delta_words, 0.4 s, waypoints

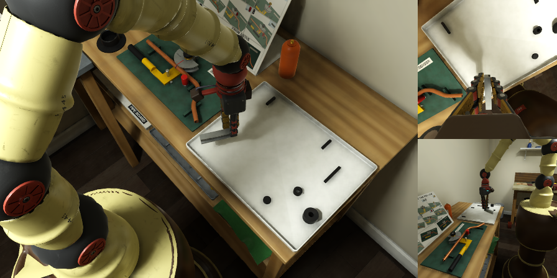R 6 825 513, 1 100 -2, 21 -2 -98, 17. Camera 943, -6 86 50, 100 7 0

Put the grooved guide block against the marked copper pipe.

R left 69 away 99 tipaway 1 ccw 37 tipleft 1 close 17
